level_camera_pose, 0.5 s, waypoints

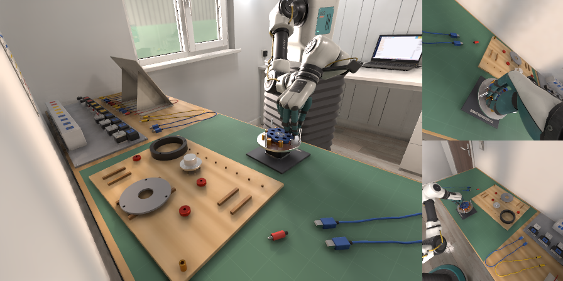R 219 294 567, 0 100 0, -80 0 -60, 3, tips 15 37 124, 24 54 125, 7 55 125, -10 43 56, -22 42 51. Base. Camera 387, -4 48 88, 100 9 0
R555573392500600500420500440003t500500500i500500500m500500500r500500500l500500500 B500500500

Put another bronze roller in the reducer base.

R555574392500600500420500440014t500492500i500509500m500508500r500500501
